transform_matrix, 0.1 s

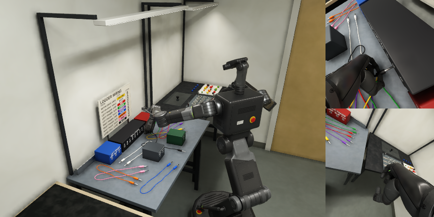R 442 -240 1053, 0 0 -100, 94 34 0, 17, tips 17 25 106, 17 69 108, 6 44 75, -10 40 66, -22 39 60. L 524 461 849, 39 -9 -92, 61 -71 34, 1, tips 18 -36 105, 18 -59 107, 6 -45 62, -10 -44 55, -22 -42 51. Base. Camera -1244 1079 1947, 83 -36 -43, -40 -92 -1
right matrix: -0.341 0.940 0.003 0.442 0.940 0.341 0.001 -0.240 0.000 0.003 -1.000 1.053; gripper: 0.017; thumb: 0.017 0.025 0.106; index: 0.017 0.069 0.108; middle: 0.006 0.044 0.075; ring: -0.010 0.040 0.066; little: -0.022 0.039 0.060
left matrix: 0.685 0.614 0.392 0.524 0.694 -0.714 -0.092 0.461 0.223 0.335 -0.915 0.849; gripper: 0.001; thumb: 0.018 -0.036 0.105; index: 0.018 -0.059 0.107; middle: 0.006 -0.045 0.062; ring: -0.010 -0.044 0.055; little: -0.022 -0.042 0.051
base: 0.000 0.000 0.000

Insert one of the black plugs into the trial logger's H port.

right little: -0.021 0.040 0.059
left matrix: 0.685 0.614 0.392 0.529 0.693 -0.715 -0.092 0.466 0.224 0.335 -0.915 0.849; gripper: 0.000; thumb: 0.018 -0.044 0.102; index: 0.020 -0.049 0.100; ring: -0.010 -0.043 0.056
